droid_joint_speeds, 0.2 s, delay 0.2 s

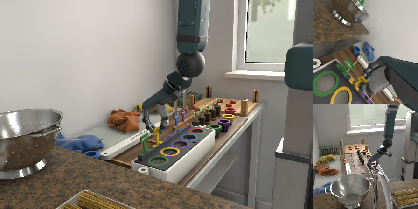R joints 94 48 127 -34 -11, 38 -463 148, -11 -3 -99, 8 -100 2, 14, tips 15 32 124, 21 61 125, 4 62 125. Torso joints 824. Base. Camera 652 -36 427, -80 -55 -26, -56 83 -4

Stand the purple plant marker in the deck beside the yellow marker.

[0.00, -0.30, 0.13, 0.17, 0.00, 0.84, 0.000, 0.000, 0.000, 0.000, 0.006, 0.000, 0.000, 0.000, 0.000, 0.000, 0.000, 0.000, 0.00]
